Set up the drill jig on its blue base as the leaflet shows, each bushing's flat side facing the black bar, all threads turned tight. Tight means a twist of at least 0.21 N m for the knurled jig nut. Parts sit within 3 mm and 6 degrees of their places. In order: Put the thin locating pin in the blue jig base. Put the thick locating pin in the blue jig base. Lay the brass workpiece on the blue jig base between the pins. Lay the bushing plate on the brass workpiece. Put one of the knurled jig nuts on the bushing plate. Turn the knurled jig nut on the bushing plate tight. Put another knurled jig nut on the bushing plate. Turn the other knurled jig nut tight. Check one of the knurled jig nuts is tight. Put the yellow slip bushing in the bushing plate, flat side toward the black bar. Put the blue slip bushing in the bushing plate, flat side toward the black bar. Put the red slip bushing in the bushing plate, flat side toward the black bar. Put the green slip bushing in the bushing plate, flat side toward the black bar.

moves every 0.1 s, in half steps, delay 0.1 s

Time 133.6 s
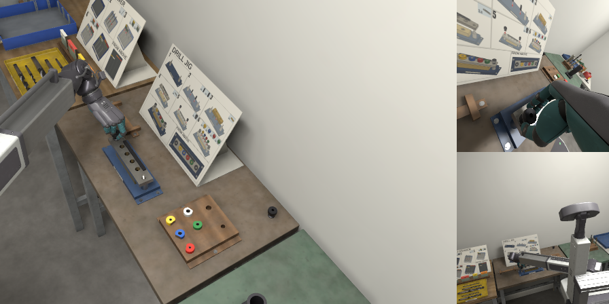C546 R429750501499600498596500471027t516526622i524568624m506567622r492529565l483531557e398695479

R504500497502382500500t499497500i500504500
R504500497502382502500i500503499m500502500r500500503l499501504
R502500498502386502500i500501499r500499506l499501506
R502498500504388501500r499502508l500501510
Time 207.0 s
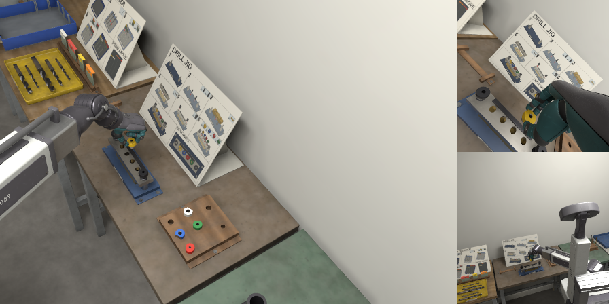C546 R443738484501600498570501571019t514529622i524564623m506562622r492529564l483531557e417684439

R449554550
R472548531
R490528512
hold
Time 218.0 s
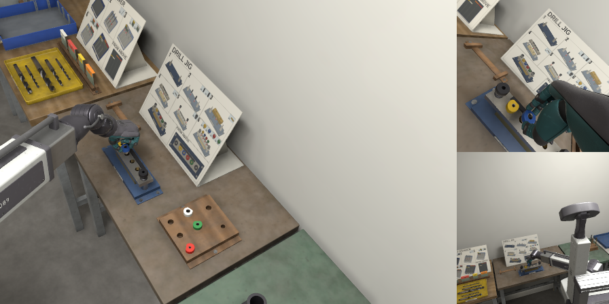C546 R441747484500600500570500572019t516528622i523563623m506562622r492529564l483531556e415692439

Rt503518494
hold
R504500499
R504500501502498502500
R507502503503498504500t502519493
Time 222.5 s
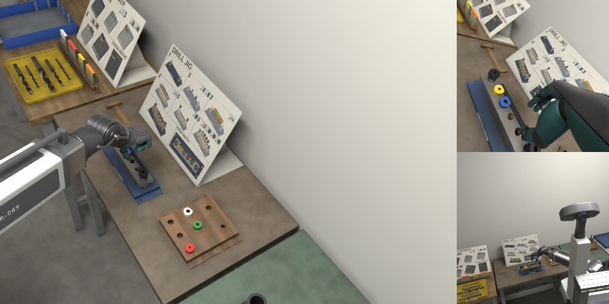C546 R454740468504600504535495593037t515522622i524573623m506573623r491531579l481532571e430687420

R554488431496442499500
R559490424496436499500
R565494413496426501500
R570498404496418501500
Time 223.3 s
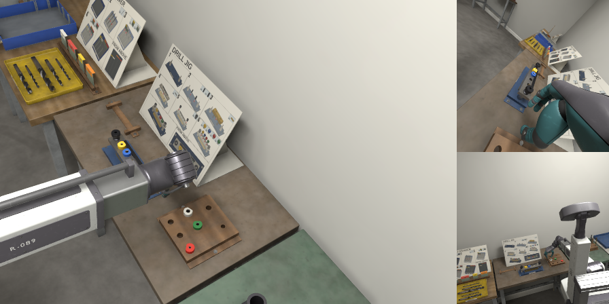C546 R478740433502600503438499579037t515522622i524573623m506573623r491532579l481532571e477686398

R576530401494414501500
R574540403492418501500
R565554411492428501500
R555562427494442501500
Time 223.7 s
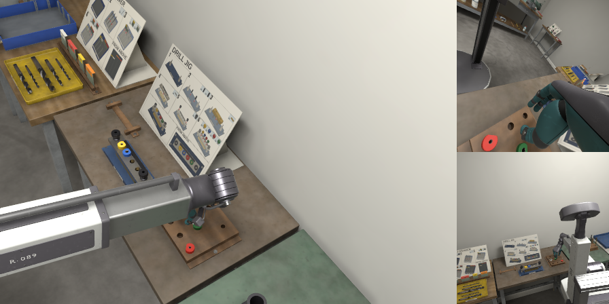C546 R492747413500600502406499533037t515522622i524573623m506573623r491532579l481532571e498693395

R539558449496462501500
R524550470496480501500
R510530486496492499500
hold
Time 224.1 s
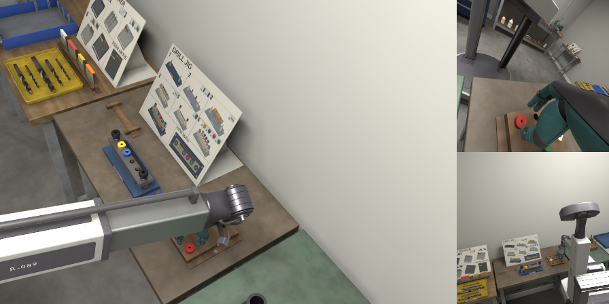C546 R498757405499600501401499515037t515522622i524573623m506573623r491532579l481532571e504702394

hold
hold
hold
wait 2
R500500500
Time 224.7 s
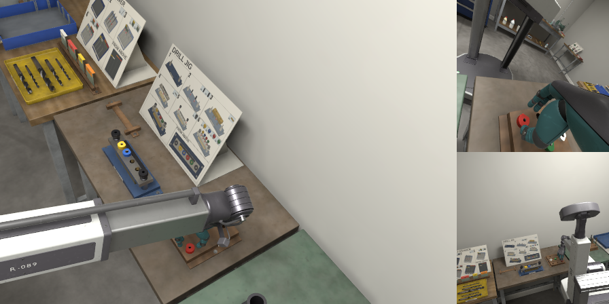C546 R497757405500600500401500515037t515522622i524573623m506573623r491532579l481532571e504702394

hold
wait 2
R502512500
R504522501
R504528501
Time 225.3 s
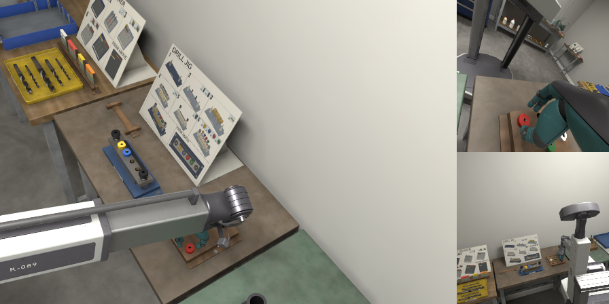C546 R498759406500600500401500515037t515522622i524573623m506573623r491532579l481532571e504703395

R502526502
R502518500
R502510500t500503500i500496500m500499501
R502506500t500506500i500492500m500495501
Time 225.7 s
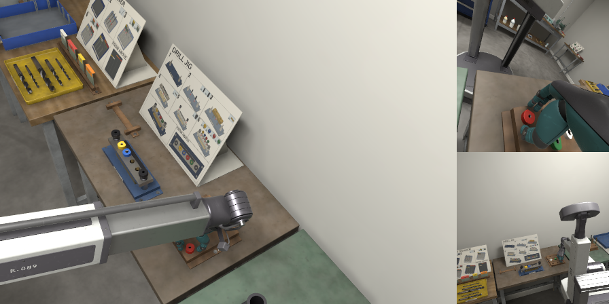C546 R498763406500600500401500515035t515522622i524572623m506573623r491532579l481532571e504707395

Rt500509500m500492500
Rt500510499i500492499m500490499
Rt500505500i500494499
Rt500503498i500496499m500498499r500500499
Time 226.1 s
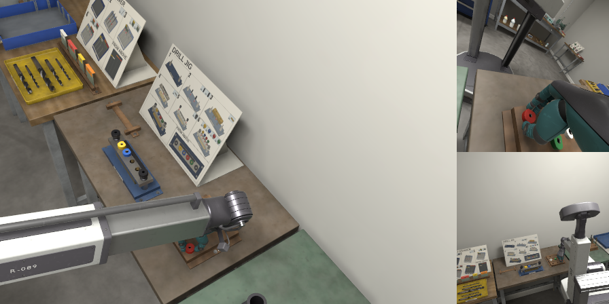C546 R498764406500600500401500515021t515529623i524564623m506565623r491532579l481532571e504707395

Rt501513496i499493499m500495498r500499496l501500498
Rt502522492i498490498m500491496l502499496
Rt503524491i498488497m500489495r501499496
R500496500i498487497m500488495r501499496l502500496
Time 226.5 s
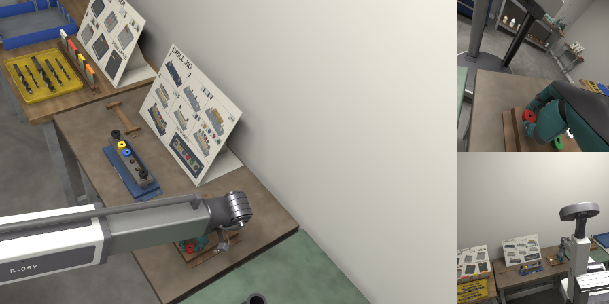C546 R498764406500600500401500515019t515530622i524563623m506565623r491531575l482531567e504707395

R500476500r500499496l502500496
R500450500r500499496l501500496
R497416507500504498500r500499496l501499496
R488392516502512498500
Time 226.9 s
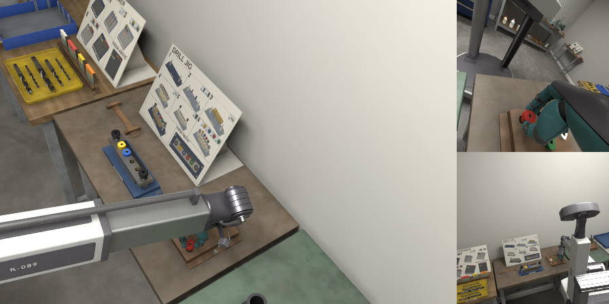C546 R498754406501600500401501516019t515529622i524562623m507565623r492529571l483531562e503699395

R477382532503530495500i498489497r500499496l501500497
R465386548503550495500
R453396564505570495500r500499496l500500498
R445410575508584497500
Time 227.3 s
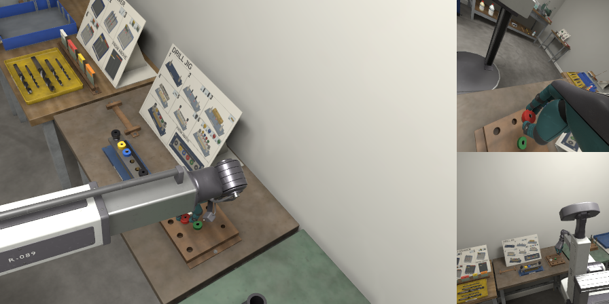C546 R490729418506600501415504553019t515529622i524562623m507564623r492528567l483530558e493678394

R440430582510592500500t504524490r500500497l500501498
R435444587512596502500
R433460589512598502500
R433472589512596502500t504524491r500501498
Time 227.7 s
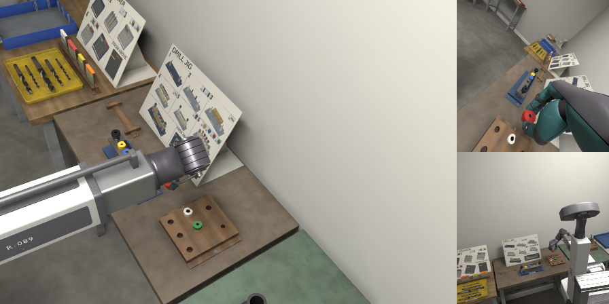C546 R478719434507600503459500591019t515530622i524562623m507564623r492528565l483531556e469669395

R433486591513594504500
R433498589511590506500
R438508583509582507500
R441516576507576507500
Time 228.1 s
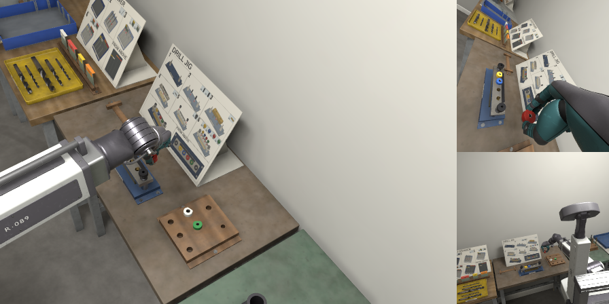C546 R465718452505600504522494597019t515529622i524562623m507564623r492529564l483531556e443669404

R446526569505568507500
R452536566503562506500
R453550564499560506500
R453566564497560507500
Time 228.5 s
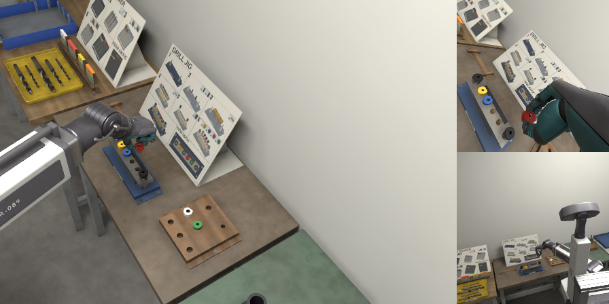C546 R454725466503600503563496577019t516529622i524562623m507564623r492529564l483531556e425675419

R458584555497554507500
R467596546497544505500
R480584527496526503500
R490562514498514500500
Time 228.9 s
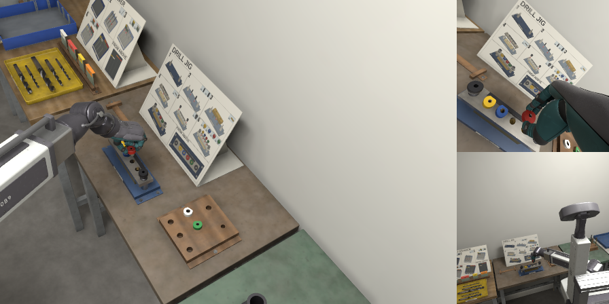C546 R447743476500600500584500554019t516529622i524562623m507564623r492529564l483531556e416689434

R499532504
hold
hold
hold
hold
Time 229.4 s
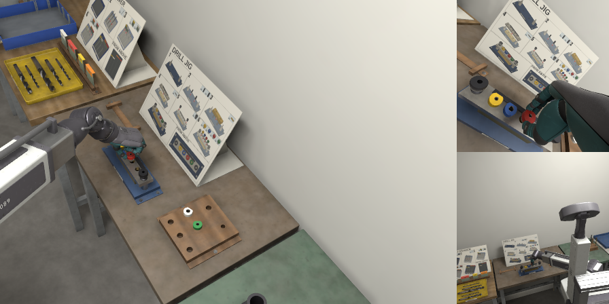C546 R446748476501600500585500553019t516529622i524562623m507564623r492529564l483531556e415692436

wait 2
R504500499500500502500
R504502501
R504504501500500502500
R504506499
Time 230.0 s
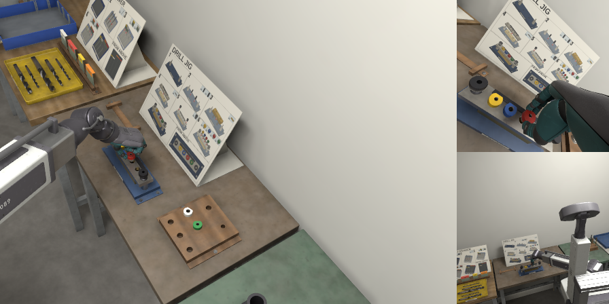C546 R446748477500600500585500553019t516529622i524562623m507564623r492529564l483531556e416693436

R504508499
R502508500
R502510500
R502510500
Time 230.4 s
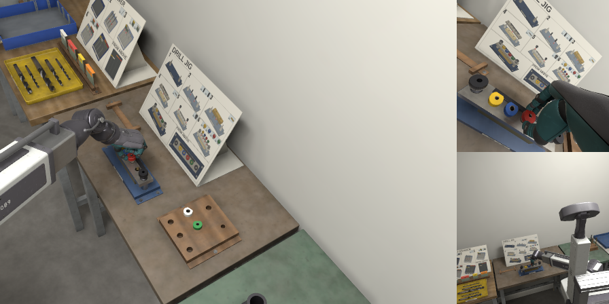C546 R446750477499600500585500553019t516529622i524562623m507564623r492529564l483531556e416694436

R502508500
R502508500
R502508498
R504508497
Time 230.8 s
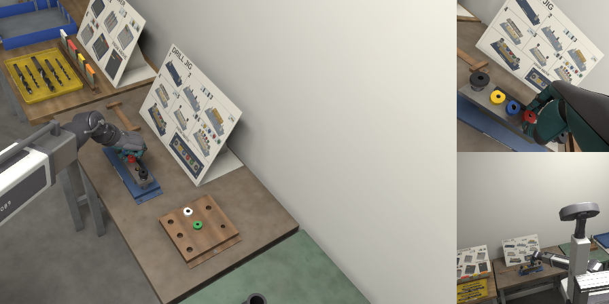C546 R446752477500600500585500553019t516529622i524562623m507564623r492529564l483531556e416696436

R504506499
R502504500
hold
Rt504525490m498490497
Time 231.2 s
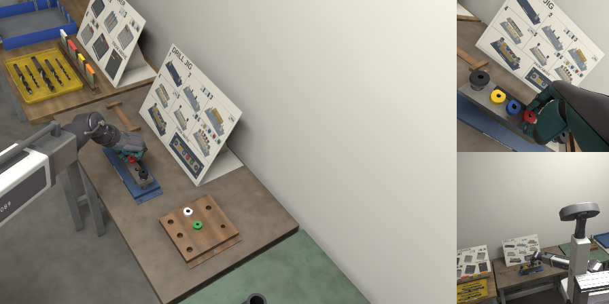C546 R447752477500600500585500553019t516529622i523562623m507564622r492529564l483531556e416696436

R502500500
hold
hold
hold
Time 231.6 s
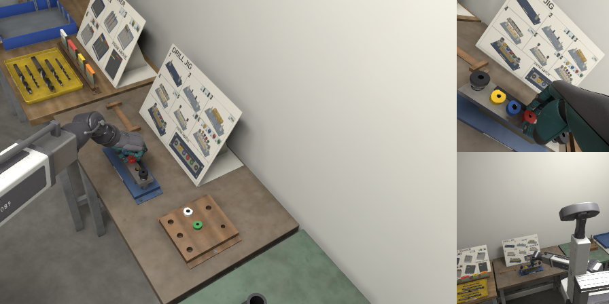C546 R446752477500600500585500553019t516529622i523562623m505563623r492529564l483531556e416696436

R502500500
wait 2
Rt503525490i499489497m501491497
Rt502524491i499490498m501492497
R502502498502500498500t501512497i500495499m500496499
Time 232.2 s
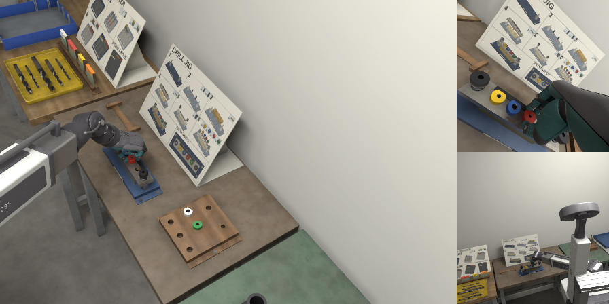C546 R446752477500600500585500553019t516529622i524562623m506563623r492529564l483531556e416696436

Rt501500500i499500500m499500500r500500501
R502504498503500495500t501500500i499501500r500499500
R502504498503500493500t500500499i499501500m499501499r500500499
R504502499503500493500t500500499i500501500m500502500r500500499
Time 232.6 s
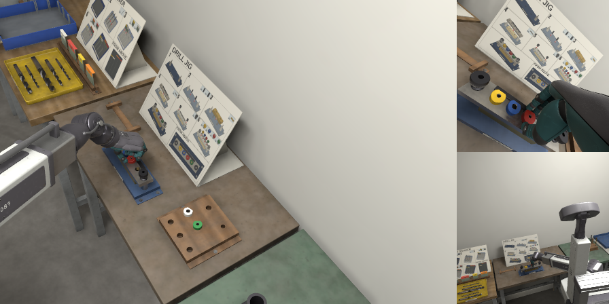C546 R446752477503600502585497553022t516526623i523564623m505564622r493529565l483531556e414697435

R509502503i500502500m500503500r500501500l500500501
R511500504502500498500t500496500i500507500m500507501r500500502l500500502
R511500506t499494500i500509500m501512501r499501505l500499506
R511500504m501509501r499501506l500500505
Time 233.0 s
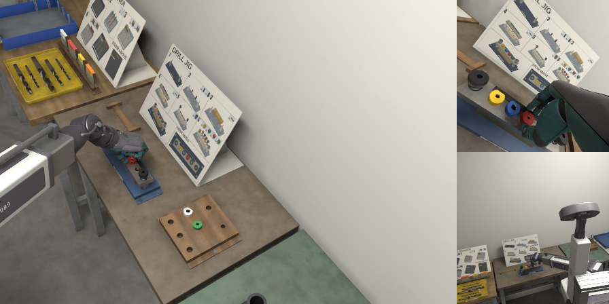C546 R448753477506600503585494553031t516523622i523568624m505569623r493529566l483531557e415698436

Rt499498499m501502500l499501507
Rt499500499r500501503l500500504
Rt499502499r500501503l500500506
Rr500501503l500500505
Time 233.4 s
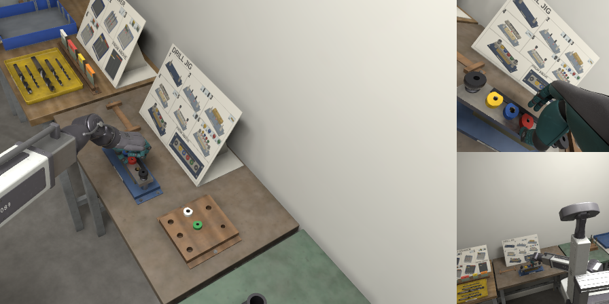C546 R448753478506600503585494552040t515518622i523573623m506574623r492530572l482531564e415698436

Rt499503500r499501503
Rt499503500r499501503
R500498498t499504500r500500502l500501502
R497498496l500501502
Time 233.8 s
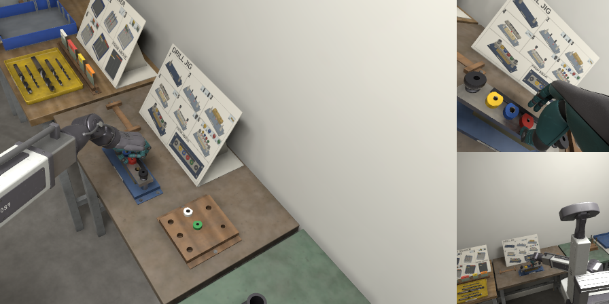C546 R448753478506600503585494552039t515520622i523573623m506573623r491532577l482531569e415698436

R499486494500498500500t499504500
R505468491500496500500t500503500
R523456476500488502500
R549458454498474502500t501500500
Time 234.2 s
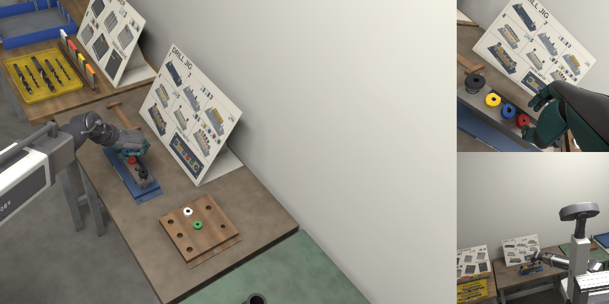C546 R449747475505600503583494556035t514523622i523573623m506573623r492531578l482532570e416693432

R571466436496462501500t501499500
R582478427496454501500
R583488422496452501500
R587496420496452501500
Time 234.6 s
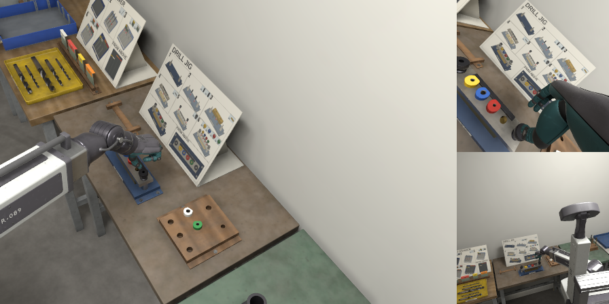C546 R464742461503600502562496578036t515522622i523573623m506573623r492531578l482532570e434688416

R587504422496452501500
R590510417496450503500
R596518412498448502500
R596526412498448502500
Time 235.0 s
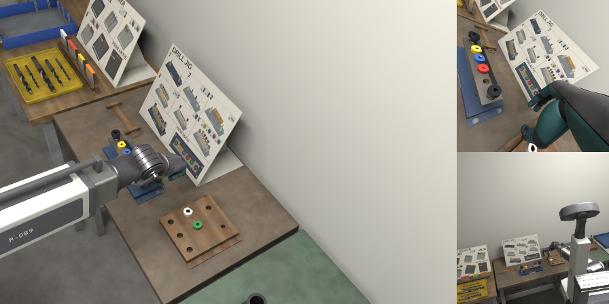C546 R482744444501600501532499595036t515522622i523573623m506573623r492531578l482532570e457689400

R594536414498450502500
R585546422496456501500
R567552437498468500500
R542552461498482500500
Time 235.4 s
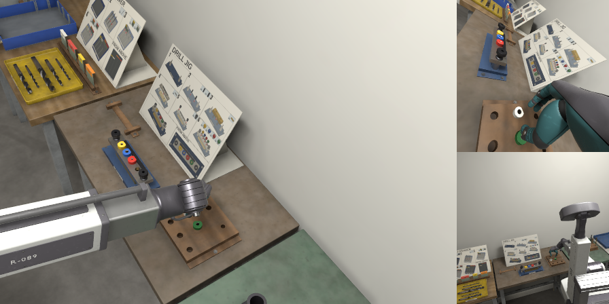C546 R499753427500600501501499600036t515522622i523573623m506573623r492531578l482532570e481697388

R521536480498492500500
R509518493498496500500
hold
hold
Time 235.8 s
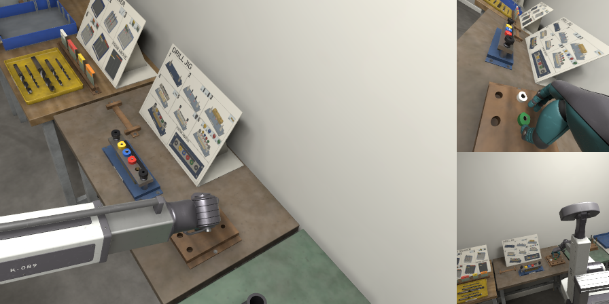C546 R502758425500600500497500600036t515522622i523573623m506573623r492531578l482532570e485701387

hold
R502510502
R505520503
R505526503
R502524502
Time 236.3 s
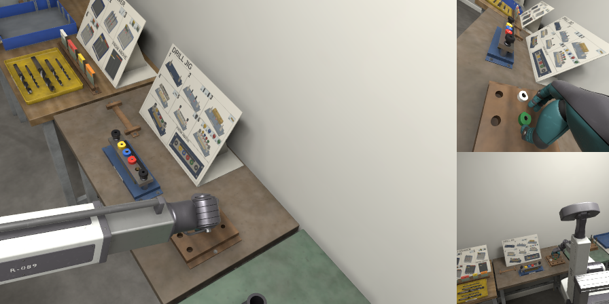C546 R502760425500600500497500600036t515522622i523573623m506573623r492531578l482532570e485704387

R502518500
R502510500t500501500i501497500m500498500
R502506500t500505500i501493500m500495500
Rt500508500i500491500m500492500
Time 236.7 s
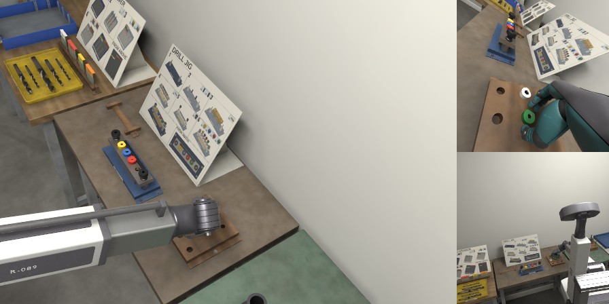C546 R502763425500600500497500600034t515523622i524572623m506572623r492531578l482532570e485706387

R502502500t500510500m500490500
Rt500504500i500493499m500495500
Rt500502499i500496499m500498499
Rt501511496i499493499m500495497r500499497l501500498
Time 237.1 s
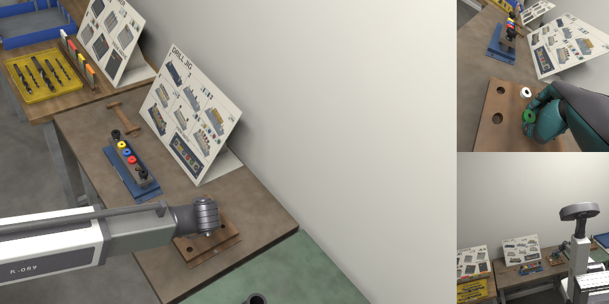C546 R502764426500600500497500600022t515528623i524564623m506565624r492531578l482532570e485706387

Rt502521492i498490498m500491496r500499496l502499496
Rt503523491i498489497m500490496r500499496
R502496500i498487497m499488496r500499496l502499496
R500478498r500499496l501500496
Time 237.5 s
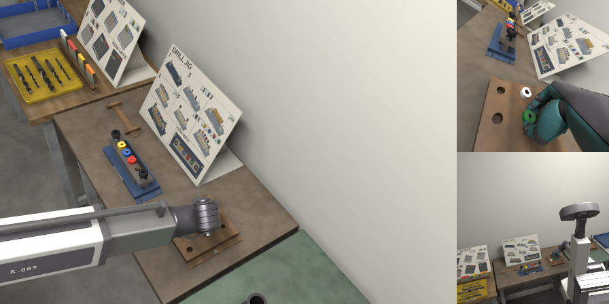C546 R502764425500600500497500600019t515530621i524563623m507565623r492530574l483531566e485706387

R500456500r500499496l501499496
R495428505500506498500r500499496l501500496
R484410513500512500500i498489497r500499496l501500496
R461406524500524500500r500499496
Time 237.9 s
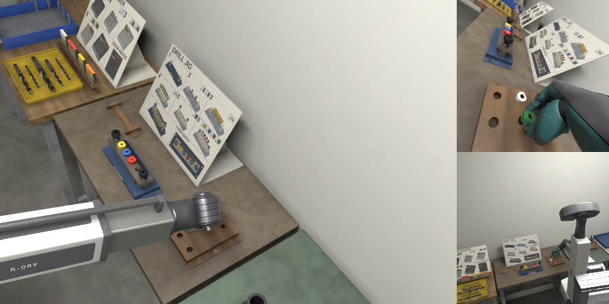C546 R501750427500600500501500600019t515529622i524562623m506564623r492529569l484530560e482695388

R438414534500536500500r500499496l500500498
R420428543500542500500
R409442551502546500500t503523491r500500497l500501499
R408458559502548500500
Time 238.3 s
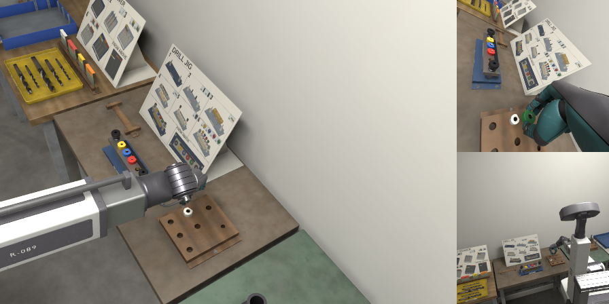C546 R488736434500600499525501597019t515529622i523562623m506564623r492528566l483530558e460682394

R405468567502550500500
R414478572502548502500r500501498
R417486578502548502500
R426496584500548502500
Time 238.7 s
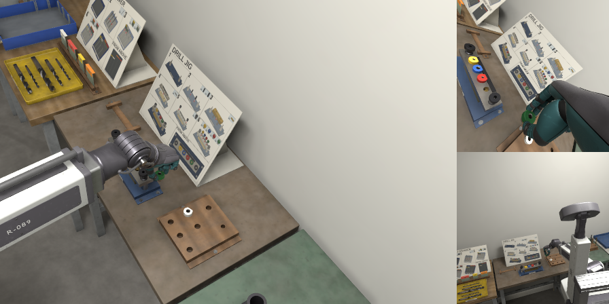C546 R469730448501600500557500582019t515529622i523562623m506564623r492529565l483531557e437678407

R431506588500548500500
R441522578502542500500
R451536562502536500500
R469552535502524502500
